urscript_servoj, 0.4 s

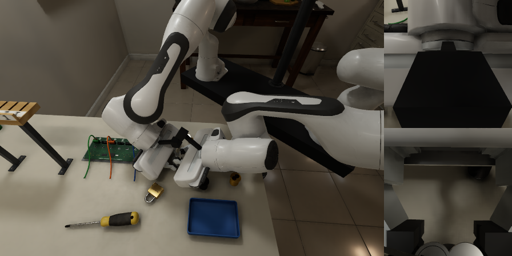R joints 44 56 -30 83 80 78 48, 650 26 820, -31 70 -64, 92 40 0, 29. L joints -39 70 66 124 3 -10 98, 643 45 869, 34 -80 -50, -92 -39 1, 25. Camera 845 304 1356, -47 -48 -74, -71 70 0
servoj([0.7746, 0.9745, -0.5244, 1.4471, 1.4003, 1.3564, 0.8325]) # right
rq_move(164) # right
servoj([-0.6767, 1.2139, 1.1513, 2.1610, 0.0607, -0.1827, 1.7174]) # left
rq_move(175) # left

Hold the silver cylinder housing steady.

servoj([0.7739, 0.9738, -0.5243, 1.4484, 1.4005, 1.3563, 0.8316]) # right
rq_move(254) # right
servoj([-0.6550, 1.2197, 1.1465, 2.1421, 0.0649, -0.1870, 1.7185]) # left
rq_move(207) # left
